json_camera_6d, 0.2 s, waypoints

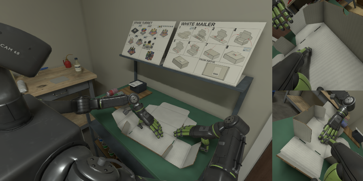R 281 272 652, -2 85 53, -81 -33 49, 96, tips 17 16 107, 26 140 100, 4 149 106, -17 142 101, -37 122 87. L 59 253 834, -2 85 52, -82 -31 48, 96, tips 16 -18 106, 26 -140 100, 4 -151 103, -17 -142 101, -37 -121 87. Base. Camera 1501, -1 -88 -48
{"right": {"position": [0.281, 0.272, 0.652], "rotation": [-0.591, 0.420, -0.689, -0.806, -0.329, 0.492], "gripper": 0.096, "thumb": [0.017, 0.016, 0.107], "index": [0.026, 0.140, 0.100], "middle": [0.004, 0.149, 0.106], "ring": [-0.017, 0.142, 0.101], "little": [-0.037, 0.122, 0.087]}, "left": {"position": [0.059, 0.253, 0.834], "rotation": [-0.576, 0.418, -0.703, -0.817, -0.312, 0.485], "gripper": 0.096, "thumb": [0.016, -0.018, 0.106], "index": [0.026, -0.140, 0.100], "middle": [0.004, -0.151, 0.103], "ring": [-0.017, -0.142, 0.101], "little": [-0.037, -0.121, 0.087]}, "base": [0.000, 0.000, 0.000]}

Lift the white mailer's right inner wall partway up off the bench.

{"right": {"position": [0.288, 0.279, 0.652], "rotation": [-0.589, 0.416, -0.693, -0.808, -0.335, 0.486], "gripper": 0.096, "thumb": [0.016, 0.018, 0.106], "index": [0.027, 0.140, 0.100], "middle": [0.005, 0.149, 0.106], "ring": [-0.017, 0.142, 0.101], "little": [-0.037, 0.122, 0.087]}, "left": {"position": [0.056, 0.270, 0.844], "rotation": [-0.573, 0.403, -0.714, -0.818, -0.336, 0.467], "gripper": 0.096, "thumb": [0.016, -0.018, 0.107], "index": [0.026, -0.140, 0.100], "middle": [0.002, -0.141, 0.112], "ring": [-0.017, -0.141, 0.101], "little": [-0.037, -0.121, 0.087]}, "base": [0.000, 0.000, 0.000]}
